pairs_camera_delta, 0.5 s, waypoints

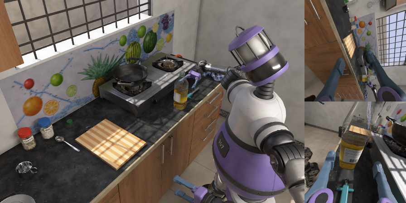R 234 -113 1721, -63 67 -39, -75 -40 53, 100. L 103 335 992, -74 -24 63, -13 -87 -48, 60. Camera 1049, 0 -81 -59

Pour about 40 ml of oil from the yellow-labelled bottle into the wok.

R: position x=+6 y=+15 z=-7 rotation rx=-2.0 ry=-1.8 rz=-0.1 | L: position x=+0 y=+0 z=+0 rotation rx=+0.1 ry=+0.2 rz=+0.2
